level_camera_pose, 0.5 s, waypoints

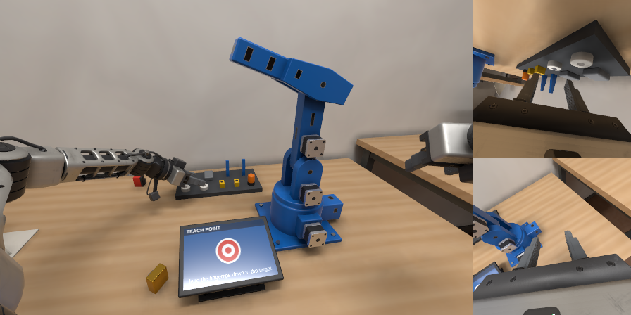R 340 169 325, 20 66 72, 97 -2 -25, 49. L -138 377 629, 63 57 52, -63 0 77, 51. Base. Head 35 25. Camera 441, 0 42 91, 100 0 0
R585542331520566572597498475049 L466594407563557552437500577051 B500500500 E500500

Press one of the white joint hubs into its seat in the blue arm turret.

L467597409
